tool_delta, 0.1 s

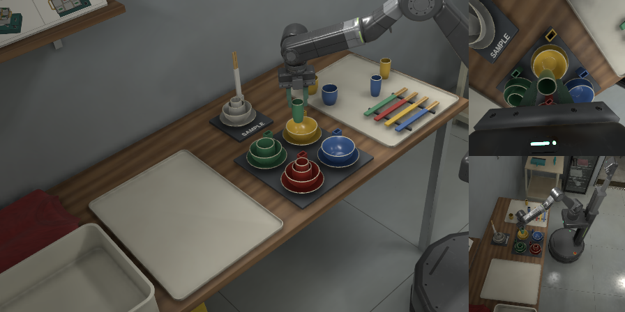R 98 988 1449, 1 100 1, 100 -1 1, 38. Base. Camera 1155, -7 63 77, 99 11 0

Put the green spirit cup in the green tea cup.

R466458493501500500490 B500500500
